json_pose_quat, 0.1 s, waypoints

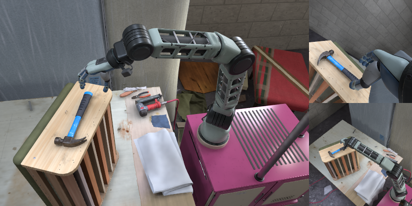R 885 78 626, 22 3 -97, 96 -18 21, 59, tips 12 4 104, 18 75 105, 3 75 105, -11 76 103, -23 76 91. Camera 826 672 1167, -17 -67 -73, -98 19 5
{"arm": {"position": [0.885, 0.078, 0.626], "rotation": [0.059, 0.762, 0.637, 0.096], "gripper": 0.059, "thumb": [0.012, 0.004, 0.104], "index": [0.018, 0.075, 0.105], "middle": [0.003, 0.075, 0.105], "ring": [-0.011, 0.076, 0.103], "little": [-0.023, 0.076, 0.091]}}

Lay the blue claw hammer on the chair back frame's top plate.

{"arm": {"position": [0.851, 0.092, 0.643], "rotation": [0.060, 0.760, 0.640, 0.098], "gripper": 0.070, "thumb": [0.012, -0.002, 0.104], "index": [0.018, 0.081, 0.105], "middle": [0.003, 0.081, 0.105], "ring": [-0.011, 0.082, 0.102], "little": [-0.023, 0.081, 0.089]}}
